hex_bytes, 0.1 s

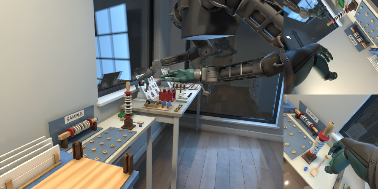R 6 283 1431, 0 100 1, -99 0 14, 39, tips 15 20 124, 24 74 125, 7 74 125, -10 41 66. L 118 126 918, -94 2 -34, 34 1 -94, 45, tips 15 -17 124, 24 -77 126, 7 -77 125, -10 -40 66. Base. Camera 557, 0 22 98, 100 0 0

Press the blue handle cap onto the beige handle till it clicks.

8398129248017FE74E963800800800800800800800800800800800800800800800800800800877800800800800800800800800800800800800800800800
